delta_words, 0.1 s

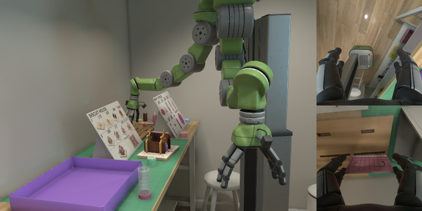R -194 387 1743, -19 98 4, -30 -2 -95, 109, tips 18 -62 147, 18 62 147, -18 68 145, -18 -67 145. L 227 306 655, 0 100 0, -100 0 -6, 126, tips 18 74 147, 18 -74 147, -18 -74 147, -18 74 147. Base. Camera 496, -1 16 99, 100 3 0

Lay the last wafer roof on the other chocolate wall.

R right 12 up 46 away 3 tipnear 5 cw 7 open 1t500500500i500500500m500481504r500519504 L right 0 tipaway 0 B500500500
